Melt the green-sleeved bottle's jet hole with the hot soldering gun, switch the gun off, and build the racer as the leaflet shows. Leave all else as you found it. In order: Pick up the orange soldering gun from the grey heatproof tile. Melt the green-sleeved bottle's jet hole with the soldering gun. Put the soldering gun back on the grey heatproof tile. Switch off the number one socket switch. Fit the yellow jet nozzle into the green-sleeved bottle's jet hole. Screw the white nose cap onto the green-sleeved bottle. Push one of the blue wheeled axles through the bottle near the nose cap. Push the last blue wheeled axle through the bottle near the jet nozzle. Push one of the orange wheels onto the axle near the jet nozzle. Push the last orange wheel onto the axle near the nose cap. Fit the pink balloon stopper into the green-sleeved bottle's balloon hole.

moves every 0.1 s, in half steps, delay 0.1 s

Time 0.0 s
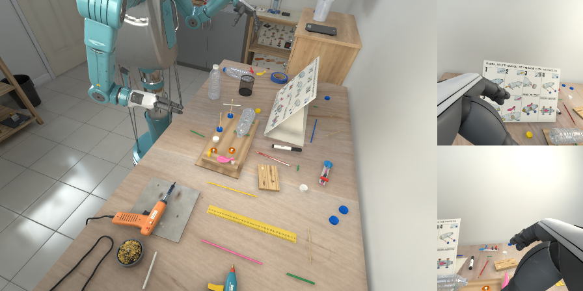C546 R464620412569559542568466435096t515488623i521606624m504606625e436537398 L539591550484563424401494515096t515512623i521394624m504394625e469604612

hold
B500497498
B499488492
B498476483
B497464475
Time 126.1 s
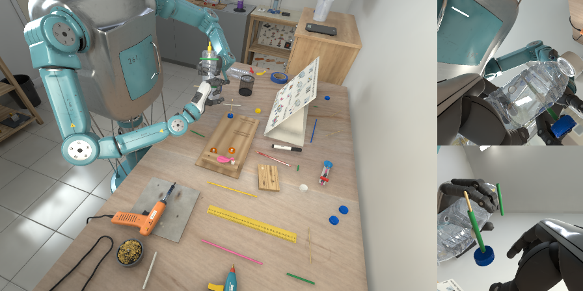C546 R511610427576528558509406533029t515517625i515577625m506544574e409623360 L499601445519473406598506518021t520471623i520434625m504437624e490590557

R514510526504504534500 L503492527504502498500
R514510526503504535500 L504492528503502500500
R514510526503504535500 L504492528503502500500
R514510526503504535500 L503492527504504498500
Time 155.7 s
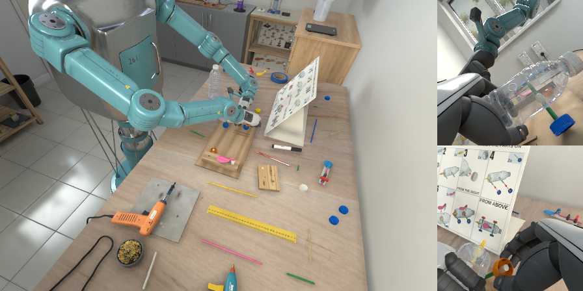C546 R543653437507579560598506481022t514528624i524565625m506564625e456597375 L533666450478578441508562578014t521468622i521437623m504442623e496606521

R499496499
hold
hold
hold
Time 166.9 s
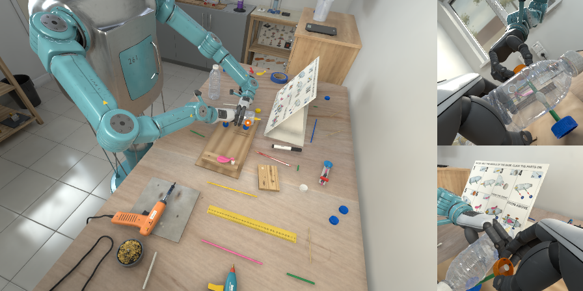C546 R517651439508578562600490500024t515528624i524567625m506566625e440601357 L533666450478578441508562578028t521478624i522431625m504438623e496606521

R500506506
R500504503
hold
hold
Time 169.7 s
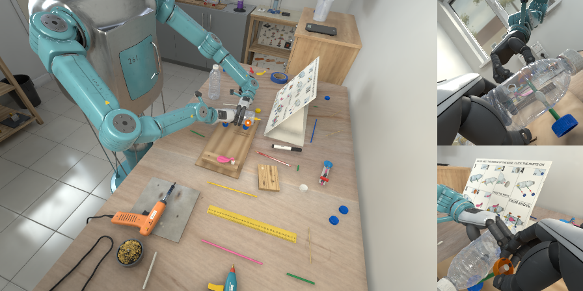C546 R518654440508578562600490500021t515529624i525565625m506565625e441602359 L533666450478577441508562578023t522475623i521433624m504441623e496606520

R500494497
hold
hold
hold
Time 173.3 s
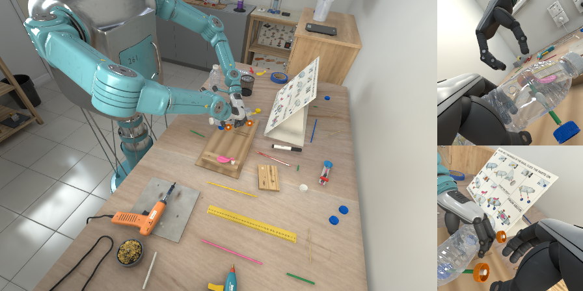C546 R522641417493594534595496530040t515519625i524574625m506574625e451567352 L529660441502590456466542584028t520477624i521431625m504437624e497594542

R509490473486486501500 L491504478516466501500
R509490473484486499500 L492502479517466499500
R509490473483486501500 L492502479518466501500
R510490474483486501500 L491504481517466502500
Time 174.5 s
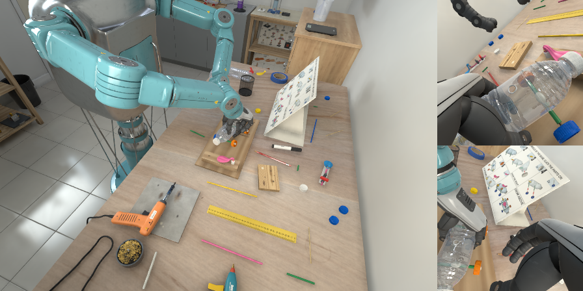C546 R526637405487599510588506547040t515519625i524574625m506574625e453563354 L524667433493599492417498556028t520477624i521431625m504437624e508579513

L501514499511486526500
L501518499508490521500
L503520500505494513500
L500520500502496507500
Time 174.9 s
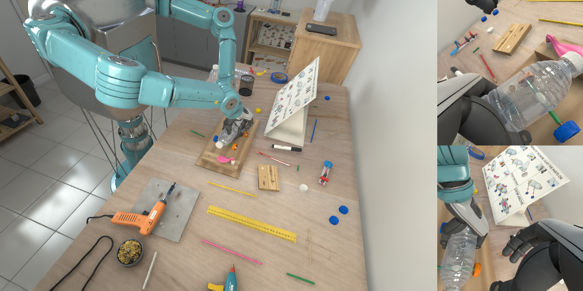C546 R526637405487599510588506547040t515519625i524574625m506574625e453563354 L524670433475597497415480548028t520477624i521431625m504437624e508576506

L500516500
L500510500
L500504500
hold
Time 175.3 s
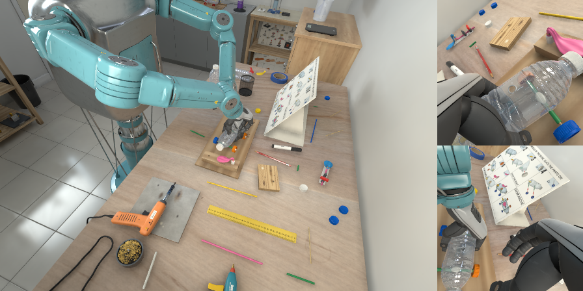C546 R526637405487599510588506547040t515519625i524574625m506574625e453563354 L524673433474596498415478547028t520477624i521431625m504437624e507579505

hold
hold
R500502497499496499500t500505500i500497500m500497500 Lt502490499i499509499
R498504496500492497500t500504500i499499500m500499500 L500498500t500497500i500503500
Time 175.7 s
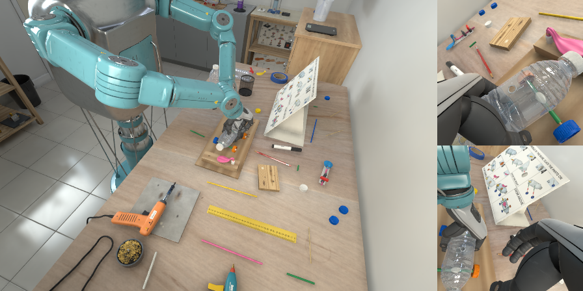C546 R526637405488599510588506547040t515519625i524574625m506574625e453563354 L524673433474596498415478547028t520477624i521431625m504437624e507579505

R500506494498488496500t500508498i499497499m500497499 L501496501t500501500i500499500m500499500
R501508493497486494500t500502500i500497500m500497500 L503494500m500498500
R502508491497486494500t500504499i500498500m500498500 L503494500t500500499i500499500m500497500
R501508490497484494500t500499501i500500501 L501494499t500501500i500498500m500497500
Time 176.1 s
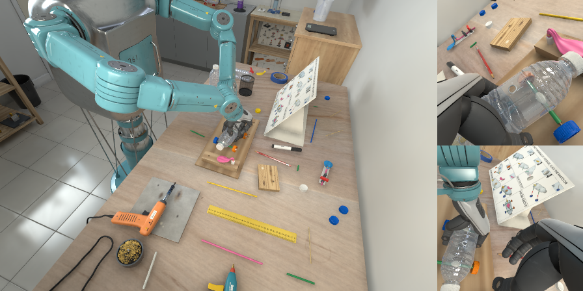C546 R526639404490599508584505554031t515525624i523571625m506571625e452565353 L524672433474596498415478547032t520480624i521428625m504437624e508578505

R501508490497484494500t500501500i499500500m500499500 Lt499506501i500494500m500491501
R500508492498484496500t500505499i500497499m500497499 L501496501t497514501i500487500m500484501
R501508490497484494500t500499500i500498500m500499500 L501496501t495520500i500480499m500479501
R501508490497484494500 L503494500t496519500i500482500m500478501
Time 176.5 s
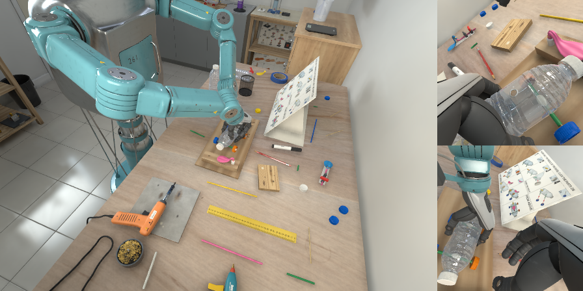C546 R526640401493600505576502564026t515527624i523569625m506569625e451568353 L525671433474596498415478547052t519488625i521419626m504424625e508578505

R501508490497484494500 L501494499t498515500i500485500m500479500
R501508490497486494500 L501494501t499510500i500494501
R500510492497486494500 L501494501t500504500i500495500
R500508492497484494500 L503492500m500497500
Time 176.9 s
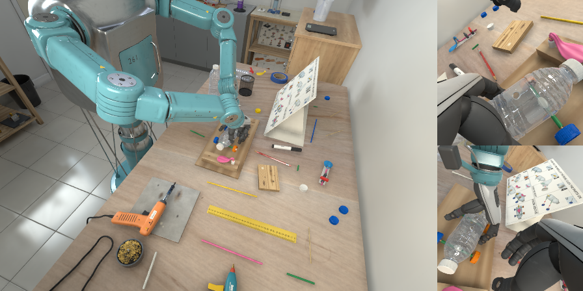C546 R526642399497600502569501573029t515525624i523569626m506569625e451572353 L525670433474596498415478547092t515508624i521401626m504401625e508577506

R500508492498484496500 L503492500
R501508490498484496500 L503490500
R501508490497484494500 L504482501
R501508493497484494500 L507470501e506472503
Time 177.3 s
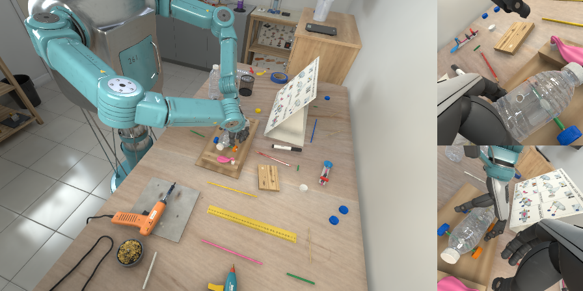C546 R527644397500600500561500579029t515525624i523569626m506569625e450575353 L525668433474596498415478547093t516507624i521399626m504399625e508576506

R500508492497484494500 L513452501
R501508490497484494500 L518438501
R501508490497486494500 L521432506
R501508493497486494500 L523434516
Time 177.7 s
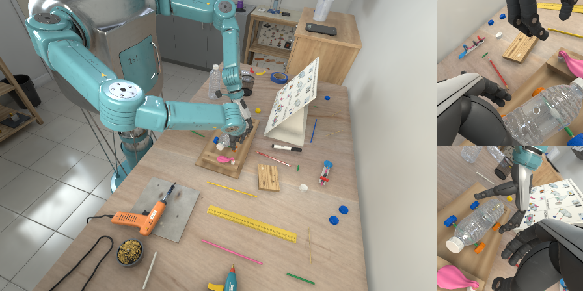C546 R527646395504600498551499586029t515525624i523569626m506569625e450577353 L528659433474596497414478547093t516507624i521399626m504399626e510569508

R501508490497484494500 L531442540
R501510490497484494500 L538452562e501462558
R500510492497486494500 L543456577e498466564
R501514493497486494500 L544456582e494472568
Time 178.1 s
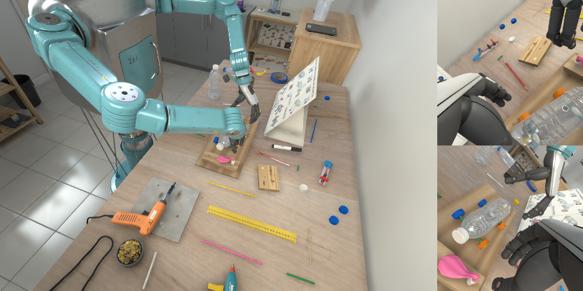C546 R527648393509600497540499592029t515525624i523569626m506569625e450580354 L536645443474596498415478547093t516507624i521399626m504399626e510561517

R501526493497490497500 L546458583e489474571
R500534497 L544460582
R500532500 L537466566
R500526500 L526476548
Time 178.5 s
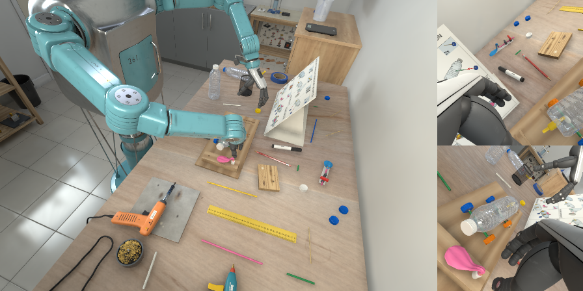C546 R527653392511599496534500594029t515525624i523569626m506569625e451583356 L545637461474596497415478547093t516507624i521399626m504399626e508555532

R500516500 L515486525
hold
hold
hold
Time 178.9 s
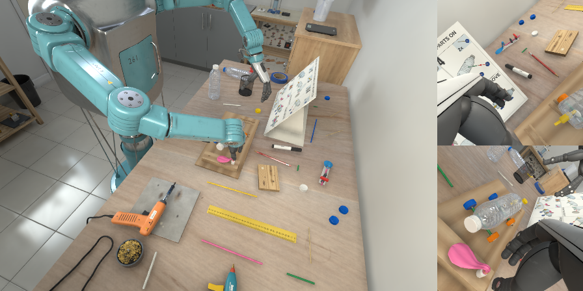C546 R527656392511599496534500594029t515525624i523569626m506569625e451585358 L547634465473596497415478547093t516507624i521399626m504399626e507554537

R497504500500504500500
R496508502501510499500
R494516503503518500500e488498486
R492522503503524500500e488498484
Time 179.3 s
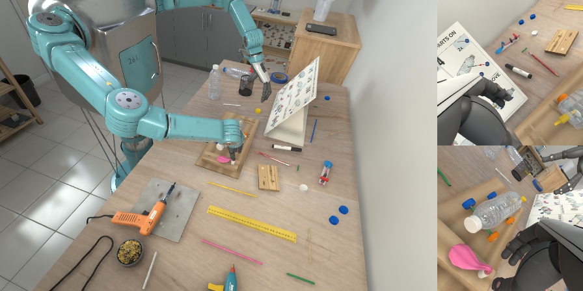C546 R527657392512599496539499592029t515525624i523569626m506569625e450585357 L547634465473596498415478547093t516507624i521399626m504399626e507554537

R493526502504524498500
R494528503504522498500
R496526502501516499500
R499524501
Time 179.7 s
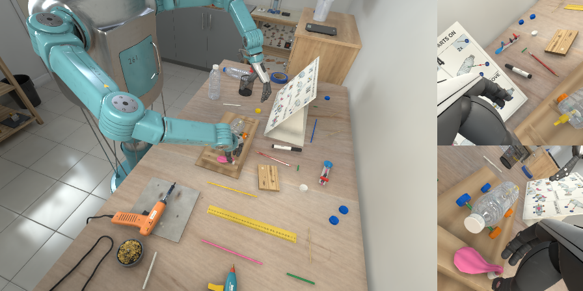C546 R525663393511599496554497584029t515525624i523569626m506569625e448586354 L547634465473596498415478547093t516507624i521399626m504399626e507554537

R501522499500502500500
R501522499
R501516499
R501510501
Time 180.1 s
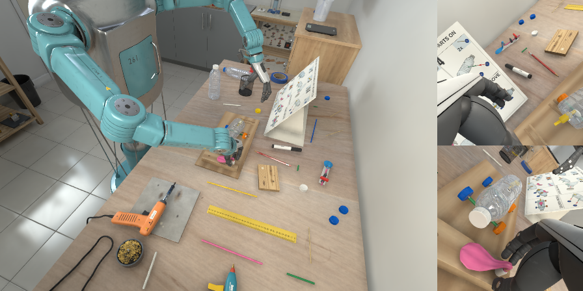C546 R526667393511599496556497583029t515525624i523569626m506569625e447589355 L547634465473596498415478547093t516507624i521399626m504399626e507554537

hold
hold
hold
Rt500505500i500495500m500495500
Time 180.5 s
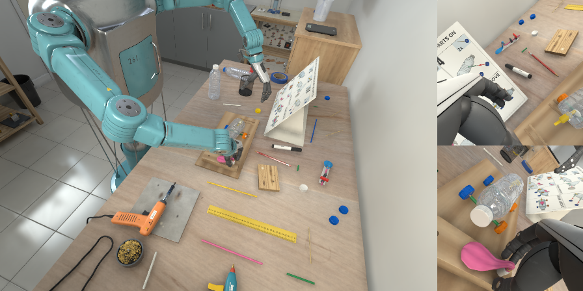C546 R526668393511599496555497583029t515525624i523569626m506569625e447590356 L547634465473596498415478547093t516507624i521399626m504399626e507554537

hold
Ri500494500
Rt500504500i500494500m500495500
Rt500504500i500494500m500495500
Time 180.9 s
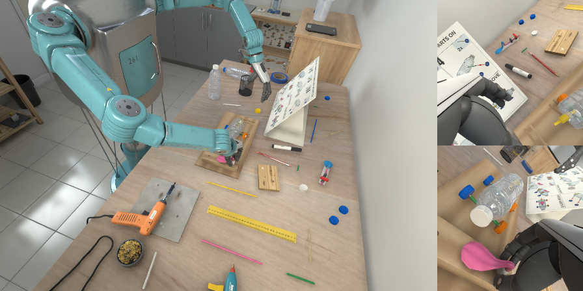C546 R526668393511599496555497583020t515529624i523563626m506564625e447590356 L547634465473596498415478547093t516507624i521399626m504399626e507554537

Rt500504500i500494500
Rt500504500i500494500m500495500
Rt500504500i500494500m500495500
Rt500504500i500494500m500495500
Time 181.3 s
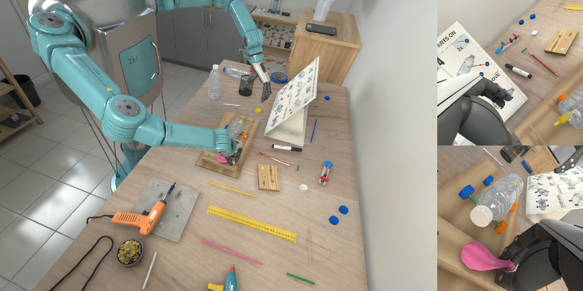C546 R526668393511599496555497583009t515533624i524557626m506558625e447590356 L547634465473596498415478547093t516507624i521399626m504399626e507554537

Rt500501500i500498499m500499500
Rt500505498i499497498m500499499
Rt501510497i499496498m500497498
Rt501512496i499495498m500496498
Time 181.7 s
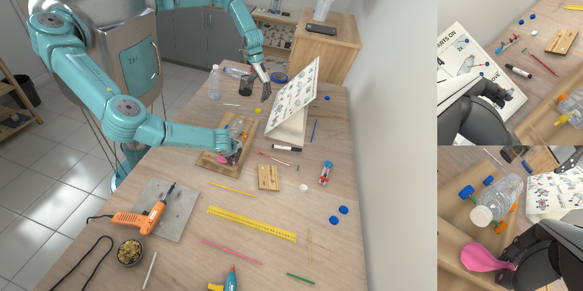C546 R526668393511599496555497583007t515534625i524555626m506557625e447590356 L547634465473596498415478547093t516507624i521399626m504399626e507554537

hold
Ri498494498m499495498
hold
hold
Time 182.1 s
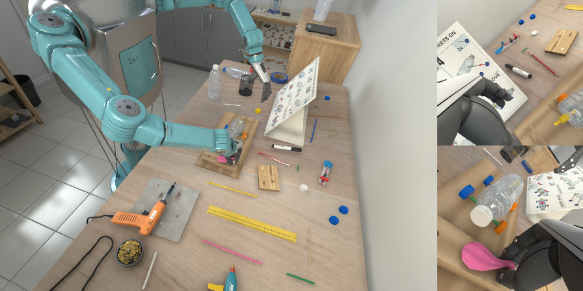C546 R526668393511599496555497583005t515535624i524555626m506557625e447590356 L547634465473596498415478547093t516507624i521399626m504399626e507554537

R500494500
R500484500
R500468497
R500454500500502500500
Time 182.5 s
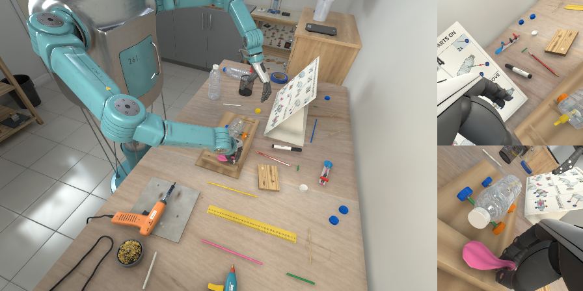C546 R526666393511599496556497583005t515535624i524555626m506557625e447589355 L547634465473596498415478547093t516507624i521399626m504399626e507554537

R501438501500504500500e500450476
R503432503500508500500
R506442505500516500500
R509458511500524500500
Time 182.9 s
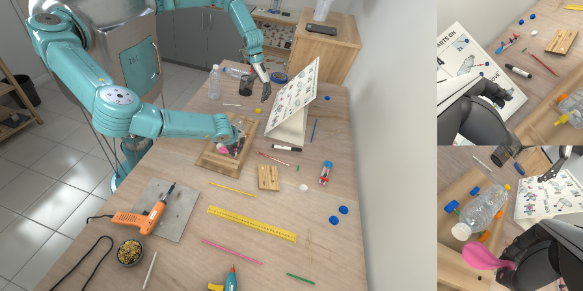C546 R526655393511599495558497581005t515535624i523555626m506557625e447580351 L547634465473596498415478547093t516507624i521399626m504399626e507554537

R513472512499532501500
R515480514500536500500
R513484515501536501500e522450517
R512484516501536501500e522460520
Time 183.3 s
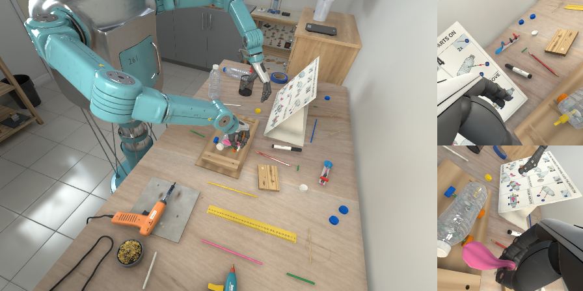C546 R528648395510599492574497567005t515535624i523555626m506557625e450570351 L547634465473596498415478547093t516507624i521399626m504399626e507554537

R513484515500538500500e516476518
R513484515500538500500
R515482514501538499500
R513484515501538499500
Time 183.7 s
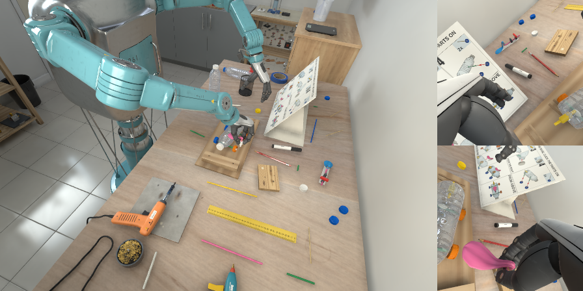C546 R531644399507599490591498542005t515535624i523555626m506557625e453564355 L547634465473596498415478547093t516507624i521399626m504399626e507554537

R515484516500538500500
R513486518500538500500
R506490520500538500500
R498494523500536500500e518500528
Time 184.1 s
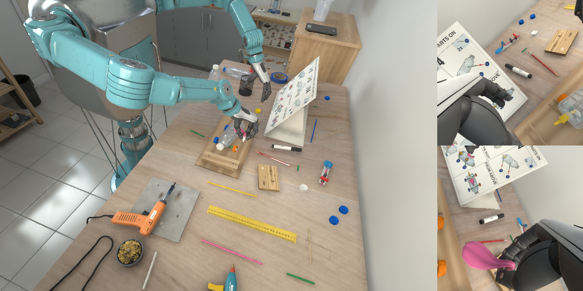C546 R534641402504599489599497515005t515535624i523555626m506557625e456566358 L547634465473596498415478547093t516507624i521399626m504399626e507554537

R490498529500536500500
R486500533500536500500
R483502536500536500500
R482502535500536500500
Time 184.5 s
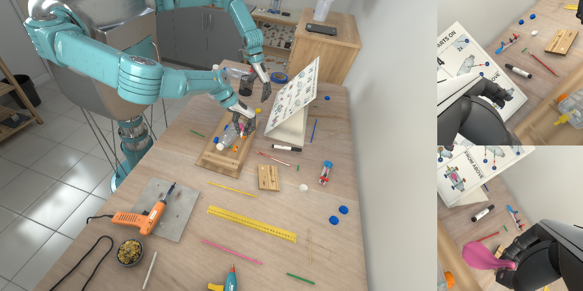C546 R532640407502599488600497492005t515535624i523555626m506557625e460567364 L547634465473596498415478547093t516507624i521399626m504399626e507554537

R482504535500538500500
R482504535500538500500
R482504535500536500500e519506547
R482504535499536501500
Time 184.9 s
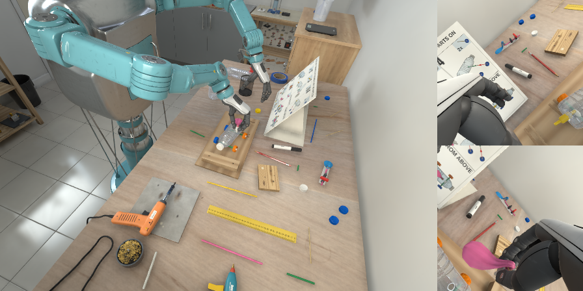C546 R528641416498599489592497461005t515535624i523555626m506557625e464570373 L547634465473596498415478547093t516507624i521399626m504399626e507554537

R483502536499536501500
R482504535500536500500
R486512530500532500500
R488520525500526500500e500540538
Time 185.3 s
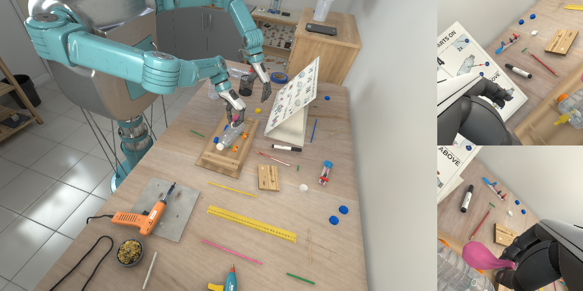C546 R524642423495599490579497439005t515535624i523555626m506557625e467572384 L547634465473596498415478547093t516507624i521399626m504399626e507554537

R491524516500516500500e497542524
R495524509500508500500e496532516
R500516503e497518506
hold
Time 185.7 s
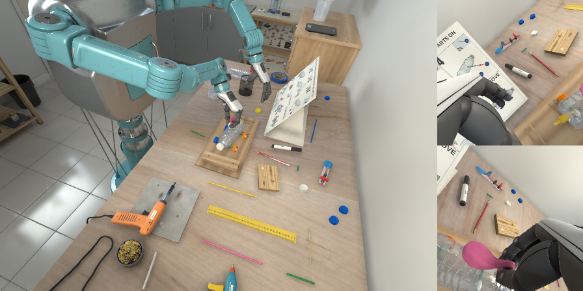C546 R522647426494599490572498430005t515535624i523555626m506557625e467579390 L547634465473596498415478547093t516507624i521399626m504399626e507554537

hold
hold
R499504499504500498500
R499506499507500495500e492514485
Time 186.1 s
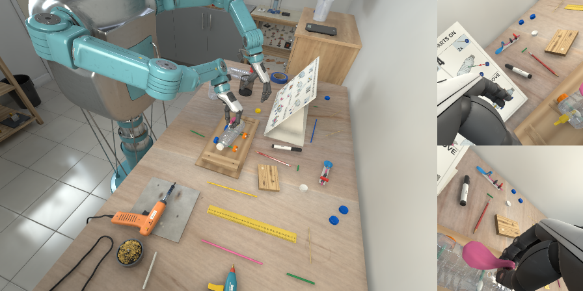C546 R522647426494599490572497431005t515535624i523555626m506557625e467580390 L547634465473596498415478547093t516507624i521399626m504399626e507554537

R500510497510500495500e489522482
R500514500510500495500e489522485
R500516497e493518490
R500514500
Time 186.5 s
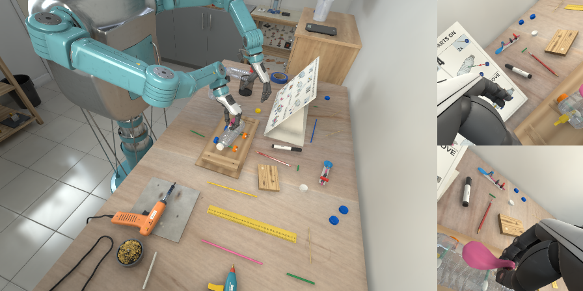C546 R522650426497600497572500430005t515535624i523555626m506557625e465584386 L547634465473596498415478547093t516507624i521399626m504399626e507554537

R500514500
R500512500
R500510500
hold
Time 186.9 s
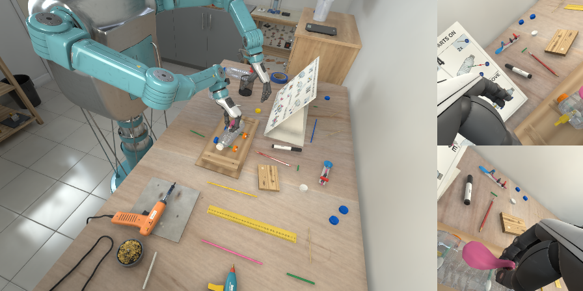C546 R522652426497600497572500430005t515535624i523555626m506557625e464586387 L547634465473596498415478547093t516507624i521399626m504399626e507554537

Rt500509497i499493497m500494497
hold
hold
R500502500
